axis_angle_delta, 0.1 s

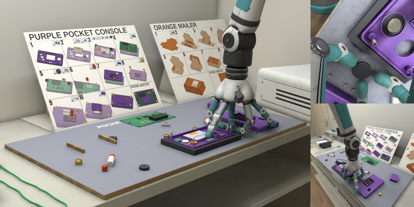R 430 65 19, 0 1 -100, 100 9 0, 36, tips 0 -26 132, 114 -36 128, 15 21 133, -15 21 133, -113 -37 129. Base. Camera -617 859 424, 86 -45 -25, -46 -89 2

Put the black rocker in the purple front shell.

position: -0.1 0.0 -0.1; rotation: -0.92 -0.33 -0.20 0.2; thumb: 0.0 0.0 0.0; index: -0.2 0.0 0.1; middle: 0.0 0.0 0.0; ring: 0.0 0.0 0.0; little: 0.0 0.0 0.0
base: 0.0 0.0 0.0
